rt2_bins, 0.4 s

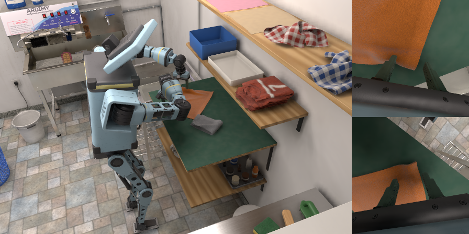R 321 132 926, 2 1 -100, -75 66 -1, 53. L 485 318 929, 6 -2 -100, -74 67 -6, 60. Base. Camera -31 -1358 2092, 20 75 -64, 95 -30 -5

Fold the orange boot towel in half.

0 126 129 110 121 126 130 132 126 124 108 128 133 128 116 128 128 128
